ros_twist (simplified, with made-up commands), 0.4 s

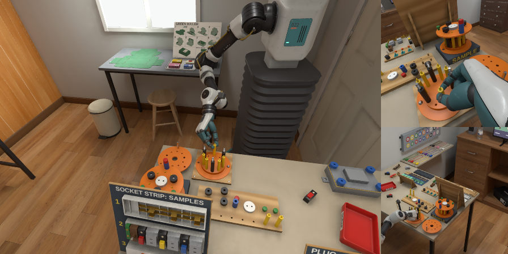R 399 -352 87, 58 45 -68, 63 -77 2, 1, tips 15 36 125, 16 59 125, 6 45 63, -10 43 56, -22 42 51. Base. Camera 978 -398 685, -76 -6 -65, -5 100 -4

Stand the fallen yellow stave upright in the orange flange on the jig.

twist: {linear: {x: 0.001, y: 0.000, z: -0.004}, angular: {x: 0.00, y: 0.00, z: 0.00}}
gripper: {position: 0.000}
thumb: {thumb_x: 0.000, thumb_y: 0.000, thumb_z: 0.000}
index: {index_x: 0.000, index_y: 0.000, index_z: 0.000}
middle: {middle_x: 0.000, middle_y: 0.000, middle_z: 0.000}
ring: {ring_x: 0.000, ring_y: 0.000, ring_z: 0.000}
little: {little_x: 0.000, little_y: 0.000, little_z: 0.000}
cmd_vel: {linear: {x: 0.000, y: 0.000}, angular: {z: 0.000}}
